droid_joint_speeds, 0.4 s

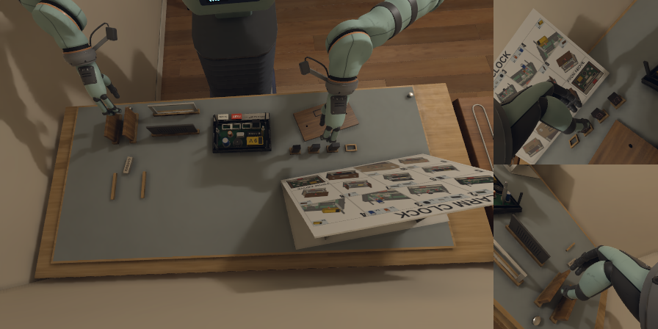R joints 120 113 -94 135 99 -69 67, 468 -318 136, 0 0 -100, 100 9 0, 32, tips 13 17 105, 18 61 106, 3 62 105. L joints 102 82 -75 117 92 -81 89, 576 230 116, 1 -1 -100, -100 0 -1, 24, tips 13 -21 105, 18 -58 106, 4 -57 105. Torso joints 124. Base. Camera 813 46 682, -27 -3 -96, 5 100 -5

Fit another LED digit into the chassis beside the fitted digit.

[0.00, 0.00, 0.00, 0.00, 0.00, 0.00, 0.00, 0.60, 0.000, 0.000, 0.000, 0.000, 0.000, 0.000, 0.000, 0.000, 0.000, -0.19, 0.12, 0.02, -0.18, -0.05, 0.26, -0.39, 0.70, 0.000, 0.000, 0.000, 0.000, 0.000, 0.000, 0.000, 0.000, 0.000, 0.000, 0.000, 0.000, 0.000]
